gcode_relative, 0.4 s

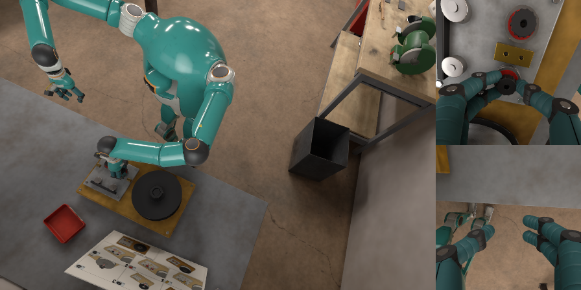R 407 -245 209, -1 0 -100, 33 -94 0, 36, tips 0 -27 146, 12 26 147, -12 26 147. L 493 93 96, 1 0 -100, -92 -40 0, 15, tips 0 16 145, 12 -16 146, -12 -15 146. Base. Camera 612 509 1103, -43 -15 -89, -59 80 14

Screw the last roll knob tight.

T1 G91 G1 X0.0 Y0.0 Z0.0 A0.0 B0.0 C0.0 S36.0
T2 G91 G1 X0.0 Y0.7 Z0.0 A0.4 B-0.1 C-47.6 S0.5
